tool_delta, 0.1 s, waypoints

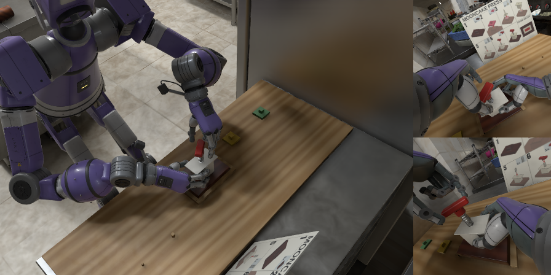R -67 907 672, 61 46 64, 73 0 -69, 45, tips 15 16 124, 25 75 125, 6 76 125, -10 43 56. L -53 818 686, -16 98 -13, -65 0 76, 42, tips 16 -7 124, 15 -85 125, 6 -43 74, -10 -40 66. Base. Camera 973, -3 75 66, 100 5 0

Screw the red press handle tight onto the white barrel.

R497500501500498500486t501537489i498482496m499481494r500500500 L504502500500500500499t499499500i501500500m500500499r500499499 B500500500
